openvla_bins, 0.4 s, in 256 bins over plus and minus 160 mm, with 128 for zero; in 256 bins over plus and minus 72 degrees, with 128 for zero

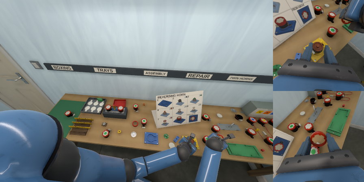R 595 340 711, 71 15 69, 48 61 -63, 52. L 397 364 724, 64 8 76, 60 55 -57, 40. Base. Head 20 44. Camera 1673, 0 -72 -70

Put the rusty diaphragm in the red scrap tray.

128 128 128 128 128 128 118 147 128 146 128 128 128 56 128 128 128 128 128
